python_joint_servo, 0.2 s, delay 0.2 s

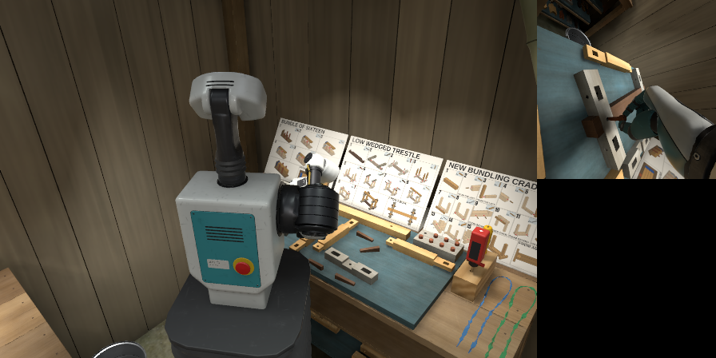R joints 45 -7 62 38 -87 -98, 629 -40 110, 41 14 -90, -17 98 7, 0, tips 16 38 124, 15 62 125, 7 45 63, -10 43 56, -22 42 51. Torso joints 422. Base. Camera -740 -263 960, 86 21 -47, 20 -98 -7
arm.servo_j([0.793, -0.120, 1.086, 0.667, -1.519, -1.713])
arm.gripper.move(0.000)
arm.move_thumb(0.016, 0.038, 0.124)
arm.move_index(0.015, 0.062, 0.125)
arm.move_middle(0.007, 0.045, 0.063)
arm.move_ring(-0.010, 0.043, 0.056)
arm.move_little(-0.022, 0.042, 0.051)
torso.move(0.422)
base.move(0.000, 0.000, 0.000)

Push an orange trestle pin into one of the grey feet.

arm.servo_j([0.790, -0.124, 1.077, 0.654, -1.509, -1.723])
arm.move_thumb(0.016, 0.054, 0.118)
arm.move_index(0.018, 0.046, 0.119)
arm.move_ring(-0.011, 0.043, 0.056)
